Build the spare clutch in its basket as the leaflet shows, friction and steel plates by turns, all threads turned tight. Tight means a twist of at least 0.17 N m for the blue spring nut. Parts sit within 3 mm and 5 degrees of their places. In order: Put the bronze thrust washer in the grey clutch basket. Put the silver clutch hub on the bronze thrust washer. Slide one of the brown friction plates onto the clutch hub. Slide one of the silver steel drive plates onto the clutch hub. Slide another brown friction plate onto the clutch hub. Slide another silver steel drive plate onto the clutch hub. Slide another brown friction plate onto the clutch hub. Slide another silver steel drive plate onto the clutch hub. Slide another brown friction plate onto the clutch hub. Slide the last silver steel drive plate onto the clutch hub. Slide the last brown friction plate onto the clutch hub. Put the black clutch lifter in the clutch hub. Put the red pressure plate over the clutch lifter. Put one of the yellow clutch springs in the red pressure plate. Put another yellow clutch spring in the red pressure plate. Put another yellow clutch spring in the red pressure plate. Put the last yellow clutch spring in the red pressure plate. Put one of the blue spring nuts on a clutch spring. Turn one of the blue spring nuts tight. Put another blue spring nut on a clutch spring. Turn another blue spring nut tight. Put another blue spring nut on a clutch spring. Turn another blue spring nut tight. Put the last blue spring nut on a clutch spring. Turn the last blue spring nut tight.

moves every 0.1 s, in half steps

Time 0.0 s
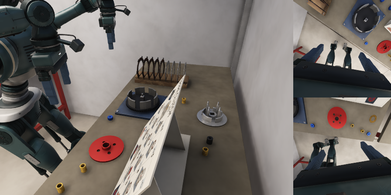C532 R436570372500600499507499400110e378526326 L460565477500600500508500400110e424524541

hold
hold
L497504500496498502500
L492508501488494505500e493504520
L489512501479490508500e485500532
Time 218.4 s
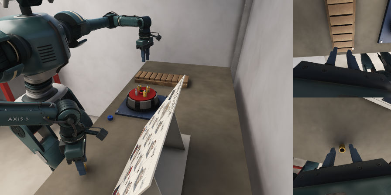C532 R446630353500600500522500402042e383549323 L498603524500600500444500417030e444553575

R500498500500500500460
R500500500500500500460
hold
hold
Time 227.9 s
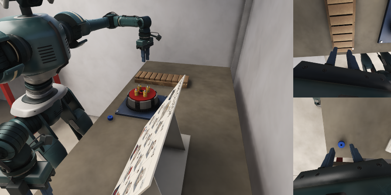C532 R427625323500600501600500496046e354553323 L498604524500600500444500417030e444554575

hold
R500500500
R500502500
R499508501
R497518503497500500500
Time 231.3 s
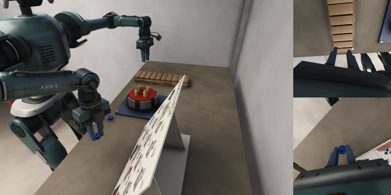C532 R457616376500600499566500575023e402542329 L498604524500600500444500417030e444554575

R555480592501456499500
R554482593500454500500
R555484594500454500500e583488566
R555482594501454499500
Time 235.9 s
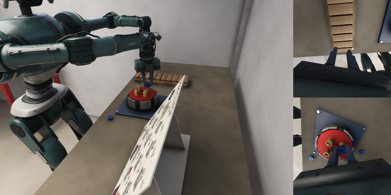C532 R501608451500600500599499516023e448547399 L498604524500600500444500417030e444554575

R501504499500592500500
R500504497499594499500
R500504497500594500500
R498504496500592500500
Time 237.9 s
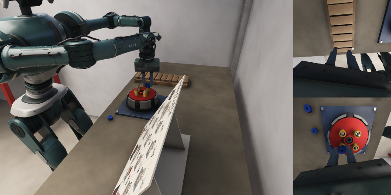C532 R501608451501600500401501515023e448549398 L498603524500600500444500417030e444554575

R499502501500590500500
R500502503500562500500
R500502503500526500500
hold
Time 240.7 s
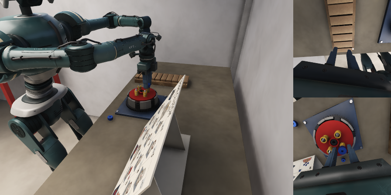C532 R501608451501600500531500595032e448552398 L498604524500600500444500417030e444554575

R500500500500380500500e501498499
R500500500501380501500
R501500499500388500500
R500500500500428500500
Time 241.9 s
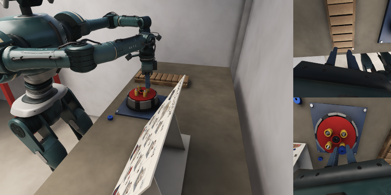C532 R501609451501600500511500599023e448552398 L498603524500600500444500417030e444554575

R500500500500620500500
R500500500500620500500
R500500500500620500500e501498499
R501500499499620499500
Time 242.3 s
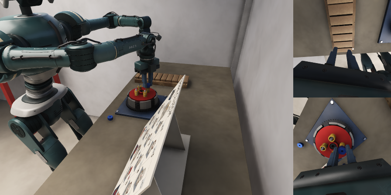C532 R501609451500600500584499554023e448552398 L498604524500600500444500417030e444553575

R500500497499618499500
R499500499500618500500e501498499
R499500499500620500500
R499500499500620500500 L500500500
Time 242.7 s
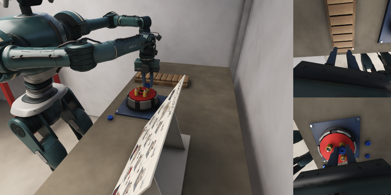C532 R501609451501600501595499469023e448552398 L498604524500600500444500417030e444553575

R499500499500620500500e501496499
R499500499500618500500
R497500500500618500500
R497500500499620501500e500496500
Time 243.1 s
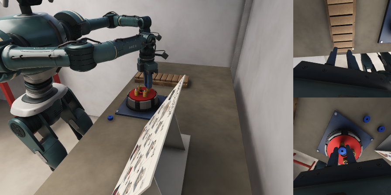C532 R502609451501600501536500407023e448551398 L498604524500600500444500417030e444553575

R497500500499620501500
R497500500499618501500
R497500500500618500500e500496500 Le501500501
R496500502500620500500
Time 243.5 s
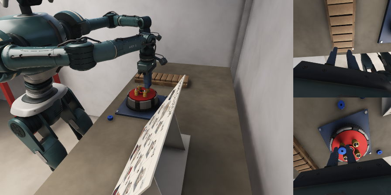C532 R502609451501600501451501413023e448551398 L498604524500600500444500417030e444553575

R496500502499620501500
R496500502500618500500e500496500
R497500503500618500500
R499500501500618500500
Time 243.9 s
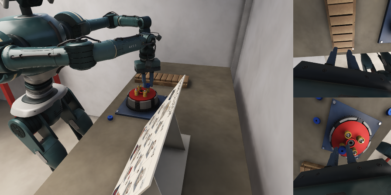C532 R501609451501600500401501483023e448550398 L498604524500600500444500417030e444553575

R499500501500620500500e502494504
R499500501500612500500
R499500501500570500500
R499500501500526500500
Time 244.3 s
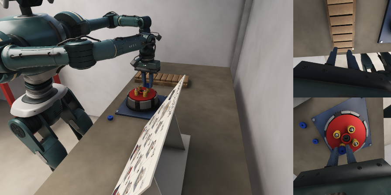C532 R501609451501600500411500545023e448550398 L498603524500600500444500417030e444553575

hold
hold
R500500500500450500510
R500500500500400500509
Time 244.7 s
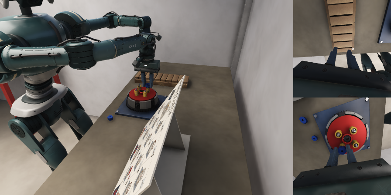C532 R501609451500600501403500522029e448550398 L498604524500600500444500417030e444553575

R500500500500380500500e499498499
R501500499500380500500
R503498500500380500500
R500500500500380500500
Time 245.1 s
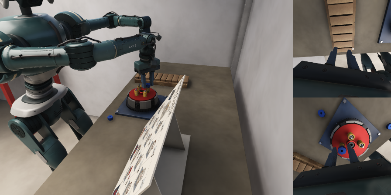C532 R501609451501600500421501438032e448551398 L498604524500600500444500417030e444553575

R500500500500380500500e500500500
R500500500500380500500
R500500500500380500500
R500500500500380500500e500500500
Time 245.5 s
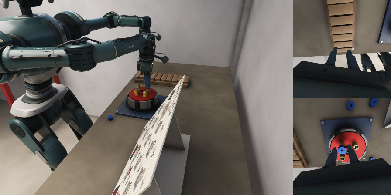C532 R501609451501600500499501400032e448551397 L498603524500600500444500417030e444553575

R500500500500380500500
R500500500500380500500
R500502500499380501500e500500500
R500500500499380501500
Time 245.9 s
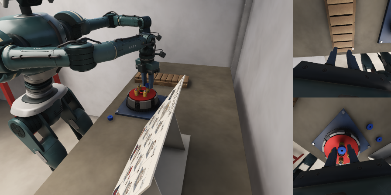C532 R501609451501600500577500436032e448551398 L498603524500600500444500417030e444553575

R500498500500380500500
R500500500500380500500e501502499
R500500500500380500500
R500500500500380500500
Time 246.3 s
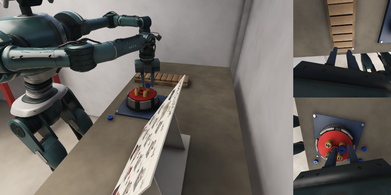C532 R501609451501600500598499520032e448552398 L498604524500600500444500417030e444553575

R500500500500380500500e501498499
R500500500500380500500
R500500500500380500500
R500500500500380500500e501500499
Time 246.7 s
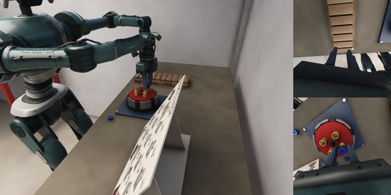C532 R501609451501600500546499589032e448552397 L498604524500600500444500417030e444553575

R501500499500380500500
R500500500500380500500
R500500500500380500500e503498503
R500500500500388500500
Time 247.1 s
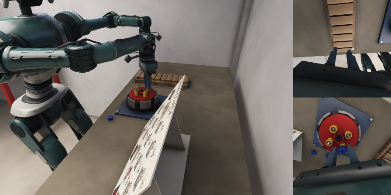C532 R501609451501600500461500592032e448552397 L498603524500600500444500417030e444553575

R500500500500430500500
R500502500500474500500
hold
hold
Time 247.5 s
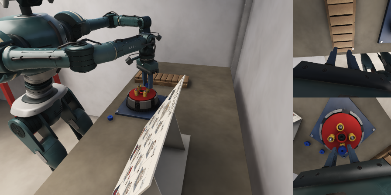C532 R501609451501600500442500582032e448552397 L498604524500600500444500417030e444553575

R500500500500550500468
R500500500500600500500e500498500
R500500500500618500500
R500498500500620500500
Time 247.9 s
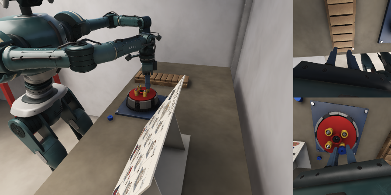C532 R501609451501600500507500600023e448552398 L498604524500600500444500417030e444553575

R501498499500620500500e501496501
R501498499500620500500
R500500500500620500500
R500500500499620499500e501496501
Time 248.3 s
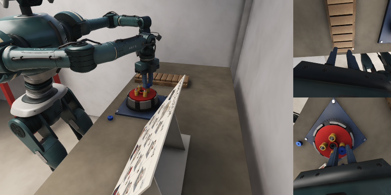C532 R501609451501600501582499557023e448552398 L498604524500600500444500417030e444553575

R499500499499620499500
R499500499500620500500
R499500499500622500500e501496499
R499500499500622500500
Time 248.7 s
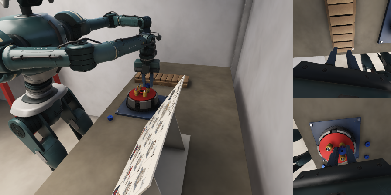C532 R501609451501600500596499472023e448552398 L498603524500600500444500417030e444553575

R499500499500620500500
R499500499500620500500e501498499
R499500499500620500500
R499500499500620500500e501496499
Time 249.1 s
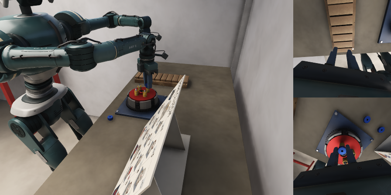C532 R501609451501600501538500408023e448551398 L498604524500600500444500417030e444553575

R499500499500620500500 Le500504500
R497500500500620500500
R497500500500620500500e500496503
R497500500500620500500
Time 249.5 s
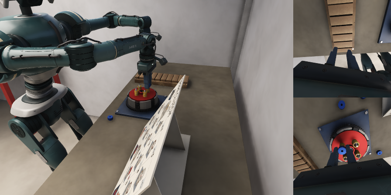C532 R502609451501600501452501412023e448551398 L498603524500600500444500417030e444553575

R497500500500620500500
R497500500500620500500e500494503
R497500500500620500500
R499498501500620500500
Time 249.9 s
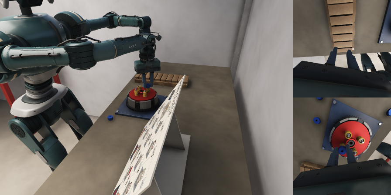C532 R501609451501600500402501482023e448550398 L498604524500600500444500417030e444553575

R499498501500620500500e500494503
R499498501500612500500
R499498501500570500500
R499498501500526500500
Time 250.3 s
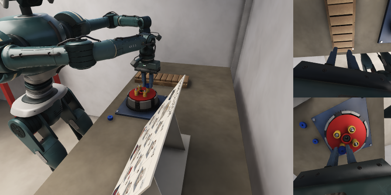C532 R501609451501600500411501545023e448550398 L498604524500600500444500417030e444553575

hold
hold
R499498501500450500510
R499498501500402500509
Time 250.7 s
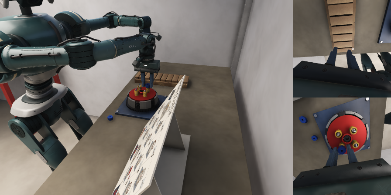C532 R501609451501600500402501522032e448550398 L498603524500600500444500417030e444553575

R500500500500382500500e500500500
R501502499500380500500
R501500499500380500500
R501500499499380501500e499502501
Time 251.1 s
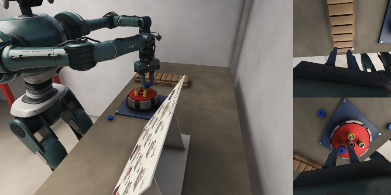C532 R501609451501600500421501439032e448551397 L498604524500600500444500417030e444553575

R500500500499380501500
R500500500500380500500
R500500500501380501500e499500499
R500500500500380500500
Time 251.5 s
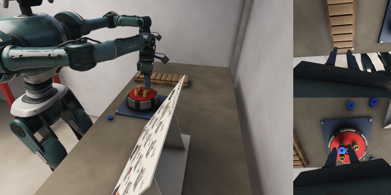C532 R501609451501600501498501400032e448551397 L498603524500600500444500417030e444553575

R500500500500380500500
R500502500499380501500
R500500500500380500500e500498503 Le500502500
R499500501500380500500
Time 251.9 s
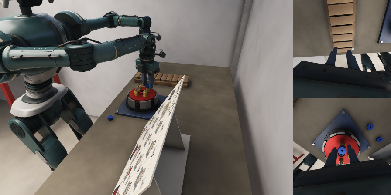C532 R501609451501600500577500436032e448552398 L498604524500600500444500417030e444553575

R500498500500380500500
R500500500500380500500e501502499
R500500500500380500500
R500500500500380500500
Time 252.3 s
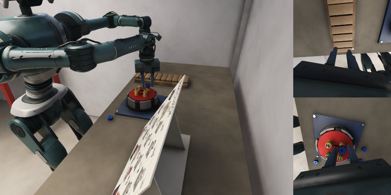C532 R501609451501600500598499519032e448552397 L498603524500600500444500417030e444553575

R500500500500380500500e501498501
R501500499500380500500
R501500499500380500500
R500502500500380500500e501500501
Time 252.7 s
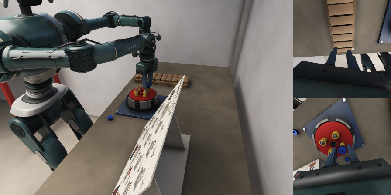C532 R501609451501600501547499589032e448552397 L498604524500600500444500417030e444553575

R500500500500380500500
R500498500500380500500
R500500500500380500500
R500500500500388500500e501496501
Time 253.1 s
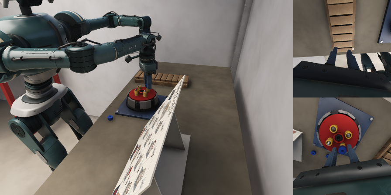C532 R501609451501600500461500592032e448553398 L498604524500600500444500417030e444553575

R499500501500428500500
hold
R500500500500496500500
hold
hold
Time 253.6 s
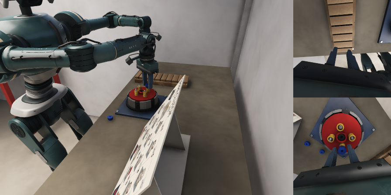C532 R501609451501600500442500581032e448552398 L498603524500600500444500417030e444553575

R500500500500550500468
R500500500500600500500
R500502500500618500500e500496497
R500500500500620500500
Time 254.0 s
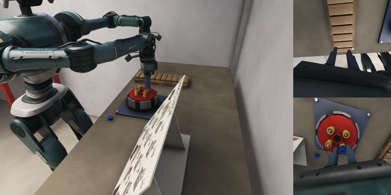C532 R501609451501600500496500600024e448552398 L498603524500600500444500417030e444553575

R500500500500620500500
R500500500500620500500
R500502500500620500500e501498501
R500502500500620500500
